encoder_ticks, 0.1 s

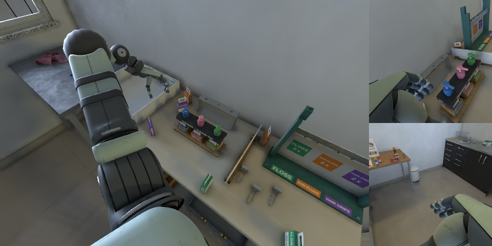R joints 167 8 18 92 83 -34 83, 468 -372 1325, 64 -26 -73, -57 -79 -21, 81, tips 13 -10 103, 18 89 104, 3 90 105, -11 90 102. L joints 170 61 -76 66 -74 -51 -14, 289 586 1065, -3 -48 -88, -100 4 0, 62, tips 13 -2 104, 18 -77 105, 3 -76 105, -11 -77 102. Torso joints 787. Base. Head 58 50. Camera 93 68 1516, 34 54 -77, 85 -53 0
3950,2134,2247,3096,2996,1663,2994,81,13,-10,103,18,89,104,3,90,105,-11,90,102,3982,2736,1179,2804,1206,1466,1884,62,13,-2,104,18,-77,105,3,-76,105,-11,-77,102,787,0,0,2048,2709,2617

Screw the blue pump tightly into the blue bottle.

done
